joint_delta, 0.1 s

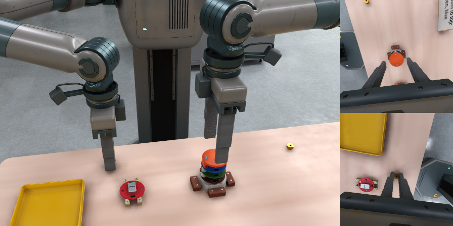R joints 93 36 -99 108 -90 82 -24, 572 -162 15, 0 0 -100, -100 -10 0, 16. L joints 97 21 -90 88 -84 93 -17, 645 65 110, 0 0 -100, 99 10 0, 69. Torso joints 592. Camera 1161 -69 532, -83 7 -55, 8 100 0

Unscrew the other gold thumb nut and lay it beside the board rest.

R500501501502501500500484
